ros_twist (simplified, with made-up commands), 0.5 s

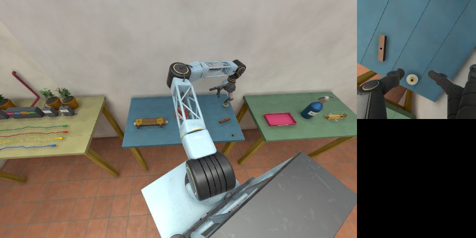R 501 -590 114, 2 13 -99, 100 -3 1, 59, tips 0 -42 176, 30 125 157, 0 40 179, -30 125 157. Camera 3 163 925, 51 -33 -80, -54 -84 0

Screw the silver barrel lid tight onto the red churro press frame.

twist: {linear: {x: -0.024, y: -0.101, z: -0.070}, angular: {x: -0.21, y: 0.00, z: 0.59}}
gripper: {position: 0.059}
thumb: {thumb_x: 0.000, thumb_y: 0.000, thumb_z: 0.000}
index: {index_x: 0.000, index_y: 0.000, index_z: 0.000}
middle: {middle_x: 0.000, middle_y: 0.000, middle_z: 0.000}
ring: {ring_x: 0.000, ring_y: 0.000, ring_z: 0.000}
